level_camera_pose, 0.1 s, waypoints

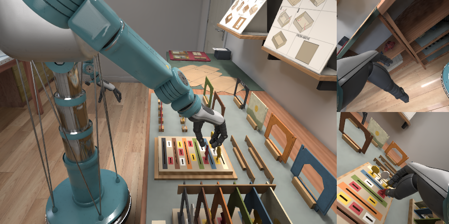R 136 378 505, 9 100 2, 99 -9 13, 15, tips 15 32 125, 21 61 126, 4 62 125. L -327 599 1178, -1 100 0, -98 -1 -21, 96, tips 15 12 123, 21 -106 124, 4 -106 125. Base. Camera 1317, 3 49 87, 100 -5 0
R534595376509600502599491513015t500500500i500500500m500500500 L418650545499600500402499479096t500500500i500500500m500500500 B500500500

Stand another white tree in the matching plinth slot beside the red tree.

R529588388509600502599491513015i500501500 L418650545500600500402500478096
